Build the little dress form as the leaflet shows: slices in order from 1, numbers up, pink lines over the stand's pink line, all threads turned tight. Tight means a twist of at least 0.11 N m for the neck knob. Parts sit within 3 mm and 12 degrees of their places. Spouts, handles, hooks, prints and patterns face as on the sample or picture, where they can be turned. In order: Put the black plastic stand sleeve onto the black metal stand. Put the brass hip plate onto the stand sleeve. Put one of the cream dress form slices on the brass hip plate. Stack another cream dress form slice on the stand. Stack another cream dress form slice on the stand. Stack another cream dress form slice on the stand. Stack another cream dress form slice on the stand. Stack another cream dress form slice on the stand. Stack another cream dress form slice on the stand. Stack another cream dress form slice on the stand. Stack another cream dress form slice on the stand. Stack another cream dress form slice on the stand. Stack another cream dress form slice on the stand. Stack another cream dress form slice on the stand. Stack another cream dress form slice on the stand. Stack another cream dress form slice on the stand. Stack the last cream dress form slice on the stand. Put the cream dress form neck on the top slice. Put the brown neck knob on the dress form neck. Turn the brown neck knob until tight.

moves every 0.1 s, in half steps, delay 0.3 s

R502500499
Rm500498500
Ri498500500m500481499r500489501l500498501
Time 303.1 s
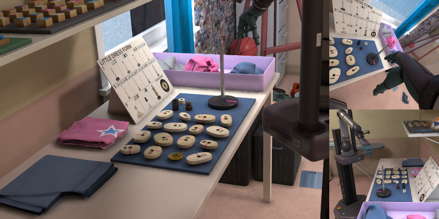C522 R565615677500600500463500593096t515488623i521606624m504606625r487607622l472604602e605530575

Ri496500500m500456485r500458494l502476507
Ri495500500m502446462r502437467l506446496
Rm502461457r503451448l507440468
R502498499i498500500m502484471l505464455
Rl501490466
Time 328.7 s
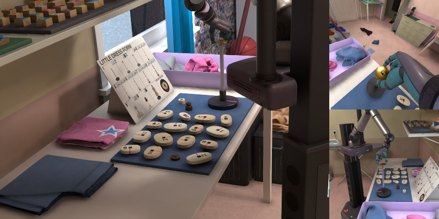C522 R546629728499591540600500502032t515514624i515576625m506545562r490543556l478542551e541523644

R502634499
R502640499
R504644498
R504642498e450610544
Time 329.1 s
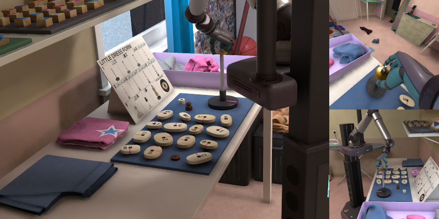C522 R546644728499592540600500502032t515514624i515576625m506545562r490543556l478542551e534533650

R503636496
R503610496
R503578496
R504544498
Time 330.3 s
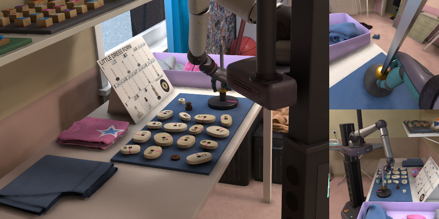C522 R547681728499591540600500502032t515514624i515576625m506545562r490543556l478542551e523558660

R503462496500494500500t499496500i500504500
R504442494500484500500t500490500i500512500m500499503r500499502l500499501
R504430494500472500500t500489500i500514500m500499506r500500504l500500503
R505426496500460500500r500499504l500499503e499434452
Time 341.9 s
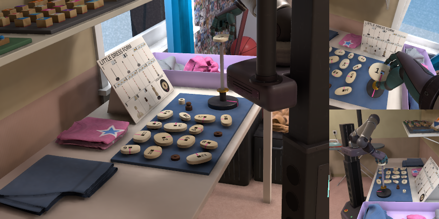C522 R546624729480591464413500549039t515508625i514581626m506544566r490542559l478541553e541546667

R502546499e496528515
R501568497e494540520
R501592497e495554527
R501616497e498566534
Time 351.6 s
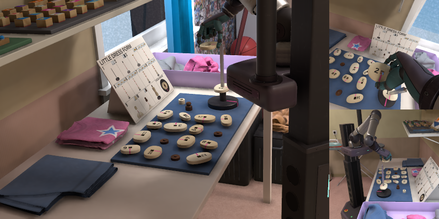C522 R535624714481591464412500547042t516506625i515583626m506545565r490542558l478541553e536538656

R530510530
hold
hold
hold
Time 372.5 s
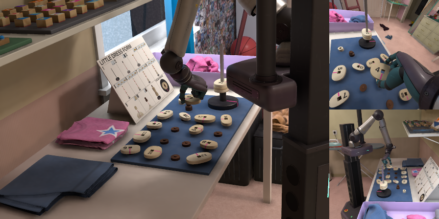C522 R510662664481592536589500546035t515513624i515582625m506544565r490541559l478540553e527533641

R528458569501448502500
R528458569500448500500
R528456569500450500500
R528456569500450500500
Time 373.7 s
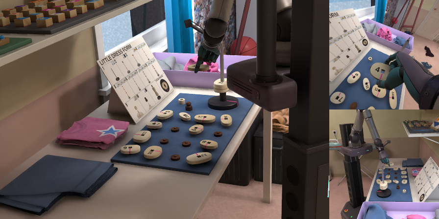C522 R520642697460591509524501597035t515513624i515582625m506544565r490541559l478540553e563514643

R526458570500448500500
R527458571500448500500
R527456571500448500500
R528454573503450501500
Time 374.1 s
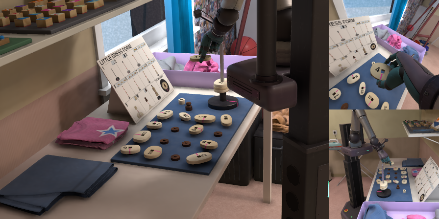C522 R524636707460591498496501600035t515513624i515582625m506544565r490541559l478540553e581515648

R526452574503450501500
R528452573501450502500
R530452572501450502500
R534454568501450502500
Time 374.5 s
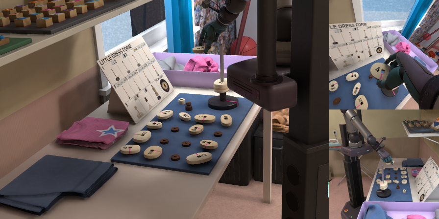C522 R527630718462592486468501595035t515513624i515582625m506544565r490541559l478540553e606524656

R539458559501450502500
R549466539501448502500
R559478517501448502500
R564492490499448503500
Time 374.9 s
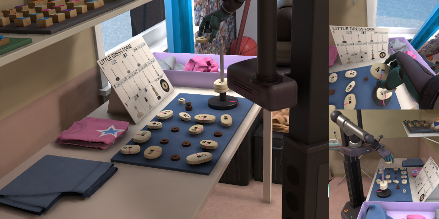C522 R532622730467592477443501582035t515513624i515582625m506544565r490541559l478540553e623541663

R562506471498450501500
R547520469498458501500
R530532475500470500500
R515528484500482500500
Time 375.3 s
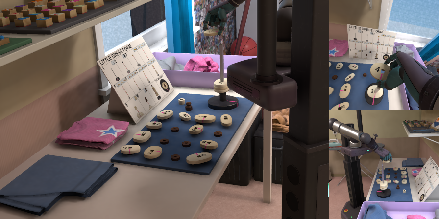C522 R541619733475591468422500563035t515513624i515582625m506544565r490541559l478540553e630553666

hold
hold
hold
hold
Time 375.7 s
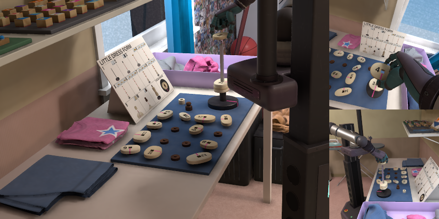C522 R546624729480591464413500549035t515513624i515582625m506544565r490541559l478540553e633558667

hold
hold
R496498497
hold
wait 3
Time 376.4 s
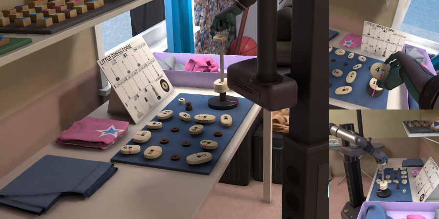C522 R546624729480591464412500548035t515513624i515582625m506544565r490541559l478540553e633558667

R500510496
R500522496
R500534496
R500540496
R498550496
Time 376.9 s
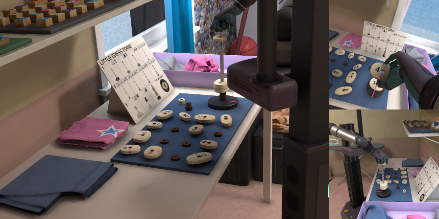C522 R546625729480591464412500548035t515513624i515582625m506544565r490541559l478540553e633558667

R499562498
R499586498
R499606498
R501622497
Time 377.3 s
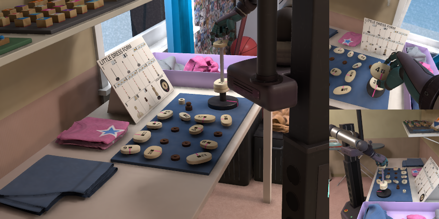C522 R546633729480591464412500548035t515513624i515582625m506544565r490541559l478540553e633562669

R501626497
R501626497
R498618496e495578518
R498594496e495566513
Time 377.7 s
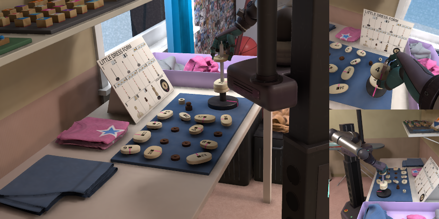C522 R546651729480591464412500548035t515513624i515582625m506544565r490541559l478540553e633572672

R501566497t501506500r500501499e497550508
R501536497
hold
hold
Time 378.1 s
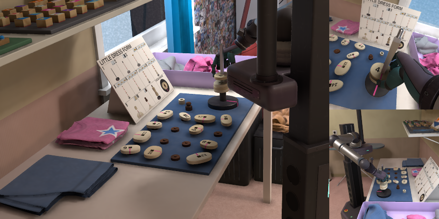C522 R546668729480591464412500548035t515513624i515582625m506544565r490542559l478540553e632583675

hold
R499498498t501505500i500495500
R499492498t500502500i500498500
R500472500t500499500i500501500
R501444502t500497500i500503500
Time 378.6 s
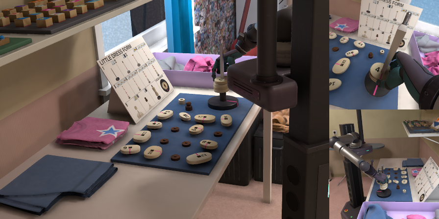C522 R546670729480591464412500548035t515513625i515582625m506544565r490542558l478540553e632585675

R504410503t500495500i500505500
R504382503t500491500i500508500m500500504r500498503l500500502
R504364505500502500500i500505500m500500506r500499505l500500503
R503358505m500500506l500500503
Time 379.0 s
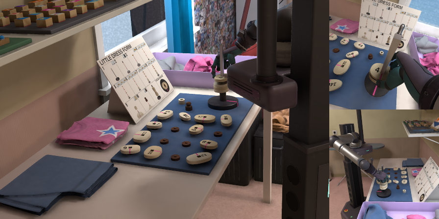C522 R546663729480591464412500548040t515510625i515586625m506544565r490542558l478540553e632580674

R500356504500504500500m500500505r500501503l500500503e500422476
R492364502500504500500r500500502
R471394489500504500500m500500502r500500502
R448434478500504500500l501500501
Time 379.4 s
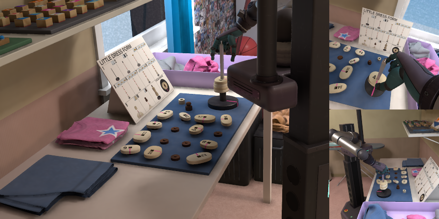C522 R547641730480591465413500549049t515503625i515591626m506544572r490541563l478540557e633566670

R421490464498504501500r500499502l501499502
R404536457498506501500r500499501l500499501
R398570453l500499501
R401586454500506500500
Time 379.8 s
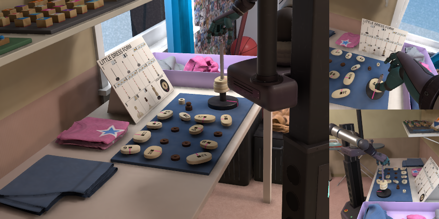C522 R540628728479591465414500551050t515503625i515591626m506544574r490541565l479540559e630558669

R404592455
R406596456502506499500
R406600456502506499500
R407600458503506501500
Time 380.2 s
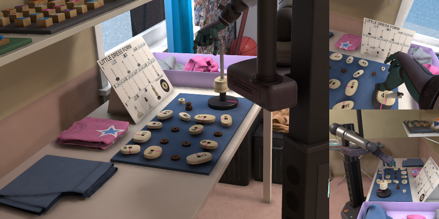C522 R525641721478591465416501554050t515503625i515591626m506544574r490540566l478539559e623559674

R409602457501506502500
R410602458501506502500
R411604460500506500500
R411604462502506499500
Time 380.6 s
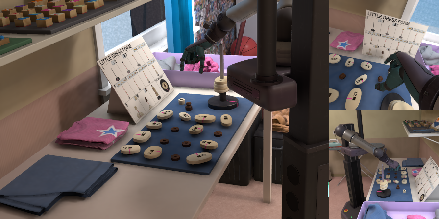C522 R510657714477591466417500556050t515503625i515591626m506544574r490540566l478539559e611564681

R411606462502506499500
R415604460502506499500
R427590466
R441570473
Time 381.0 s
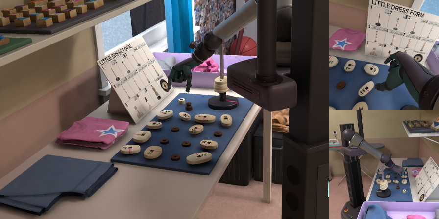C522 R495674708476591467419500559050t515503625i515591626m506544574r490540566l478539559e596572688

R464544484
R482522491501502502500
hold
hold
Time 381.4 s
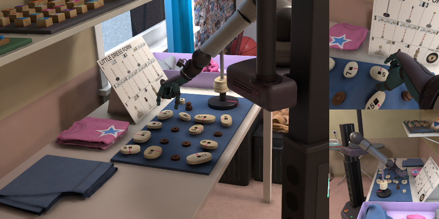C522 R485686703476591467420501560050t515503625i515591626m506544574r490540566l478539559e583579690

hold
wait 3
R504498498
hold
hold
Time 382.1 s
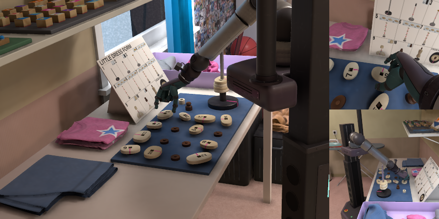C522 R484688703475591468421500561050t515503625i515591626m506544574r490540566l478539559e583581690

hold
R502516499t500504500i500496500
R502532499
R502538499t500504500i500496500
R500530500t500504500i500496500
R500518500i500496500
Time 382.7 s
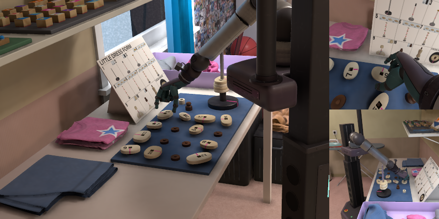C522 R484689703475591468421500561047t515504625i515588626m506544574r490540566l478539559e583582690

Rt500503500i500495500
Rt500503500i500495500
Rt500503500i500495500
Rt500503500i500495500
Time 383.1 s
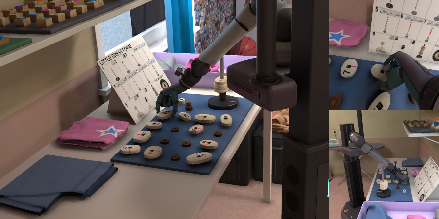C522 R484694703475591467421500561040t515509625i515583626m506544574r490540566l478539559e583586691

Rt500503500i500495500
Rt500504500i500500499
Rt500504500i500501500
Rt500501500i500497500
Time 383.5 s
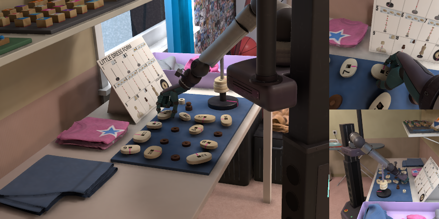C522 R484694703475591468421500561034t515512625i515578626m506544574r490540566l478539559e582587691

Rt501504499i501491499m500500498r500500498l501500498
R502488499500502500500i501490499m500500497r500500497
R504468498500508500500t500506499m500500497l501500497
R506448499500518500500m500500497r500500497
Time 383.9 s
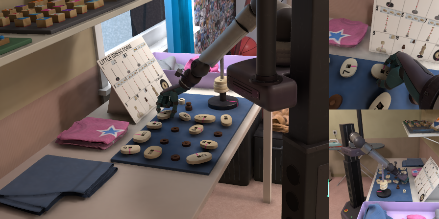C522 R484694703475591468421500561032t515514625i515578626m506544574r490540566l478539559e582587691

R510438498500530500500t500507500m500500497r500500497l500500498
R513436500500542500500m500500497r500500497l500500498
R519438502500548500500i501494500m500500497l500501498
R524438504500552500500e422380457
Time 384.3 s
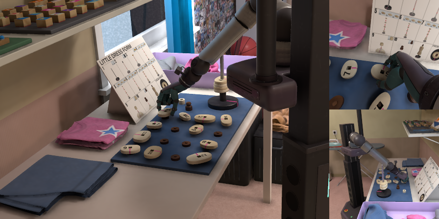C522 R484689703473591469424500565032t515513624i515576625m506544570r490540562l479539556e580577690

R529440504500552500500m500501498r499501499l500501499e423388450
R532440507502552499500e428398446
R533442509502552499500
R536444510501552497500i500493499r500501499l500501499
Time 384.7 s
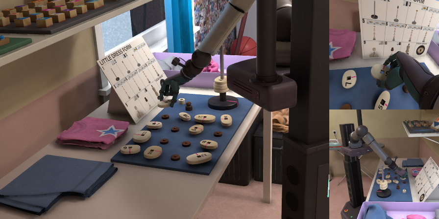C522 R487679704466591477443500582032t515514624i515577626m506544566r491540560l479540554e569558684

R537446509499552498500
R537448509500552500500
R539448508500552500500
R539450508500552500500
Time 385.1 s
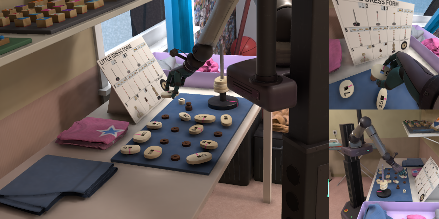C522 R492670706461591487469500595032t515514624i515576626m506545565r490541559l478541553e560544674

R540448510500552500500
R540450510500552500500
R540450510500552500500
R539450508500552500500
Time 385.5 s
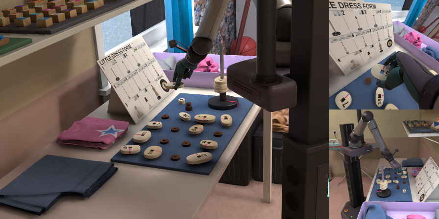C522 R497662708459591499498500600032t515513624i515576626m506545565r490542558l478541553e553535664

R539450508499552498500
R539450508499552498500
R538450511500552500500e485472454
R538450511500552500500e497476466
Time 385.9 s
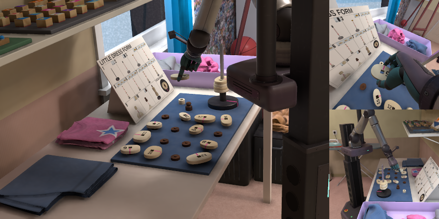C522 R503655710460591511526500596032t515513624i515576626m506545565r490542558l478541553e547528654

R538452511500552500500
R538452511500552500500
R537452509499552498500
R537452509499554498500
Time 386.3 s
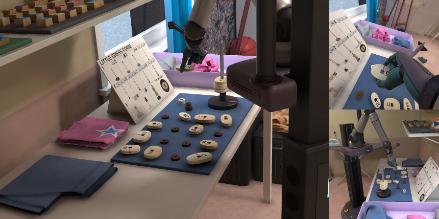C522 R509647713465591522553500585032t515513624i515576626m506545565r490542558l478541553e546523647

R539452508498554501500
R539452508498552501500
R537450509500552500500
R536450512500552500500
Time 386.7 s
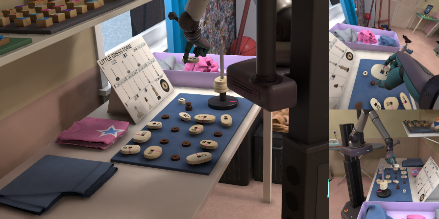C522 R515639715473591531575500566032t515513624i515576626m506545565r490542558l478541553e548521645

R536452512500552500500
R539452513500552500500
R539454513500552500500
R542456514500552500500
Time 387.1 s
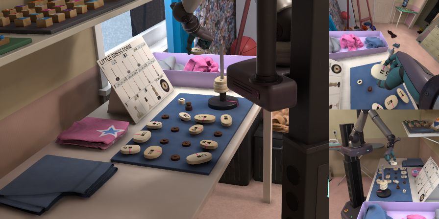C522 R521631717483591537591500542032t515513624i515576626m506545565r490542558l478541553e550520645

R543458515500552500500
R546462518500552500500
R549466519500552500500
R551474520500552500500
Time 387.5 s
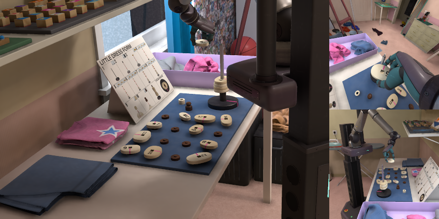C522 R528624720494591540599500515032t515513624i515576626m506545565r490542558l478541553e551520646

R554486521500552500500
R557498522500552500500
R557506522500552500500
R551516520500546500500
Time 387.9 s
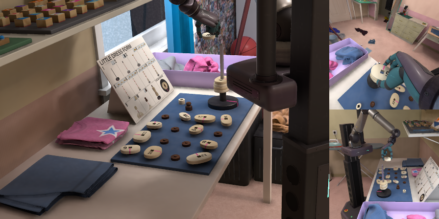C522 R535619723506591540599500486032t515513624i515576626m506545565r490542558l478541553e551523650

R535526514500536500500
R521528508500524500500
R512520501500514500500
R506510499
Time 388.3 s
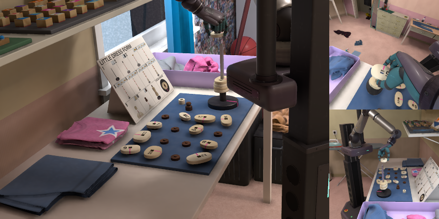C522 R544620727517591537591500459032t515513624i515576626m506545565r490542558l478541553e551528656

hold
hold
hold
hold
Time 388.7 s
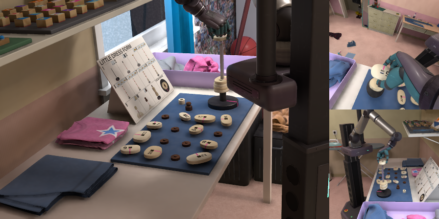C522 R546624728520591536588500452032t515513624i515576626m506545565r490542558l478541553e550530659

R503512496e491506500
R505524496500498500500
R505536496
R504544498
R504564498
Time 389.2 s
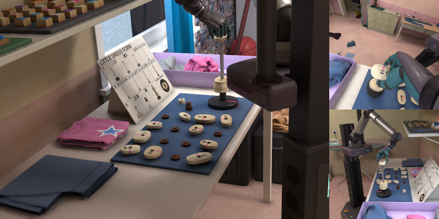C522 R546625728520591535588500452032t515513624i515576626m506545565r490542558l478541553e549531659

R502588499
R502614499
R502630499
R503638496e469582543
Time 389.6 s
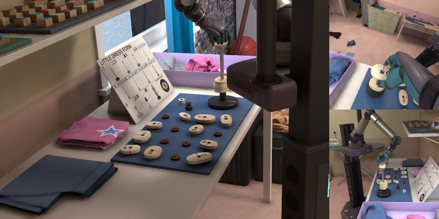C522 R546635727520591536588499452032t515513624i515576626m506545565r490542558l478541553e547535662

R503634496e468584539
R503610496
R504578498
R504544498
